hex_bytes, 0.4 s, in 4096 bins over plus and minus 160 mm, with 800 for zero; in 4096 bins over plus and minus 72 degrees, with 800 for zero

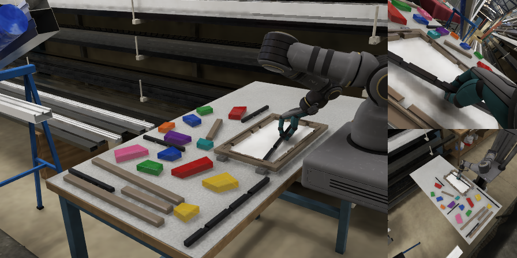R 283 555 1198, -15 98 -13, -77 -3 63, 0, tips 13 36 103, 18 45 105, 4 42 104. Base. Camera 575, -2 39 92, 100 4 0

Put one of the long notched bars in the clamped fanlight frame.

87F837699800800800F607FC7C180E7FF834805800832801800800800
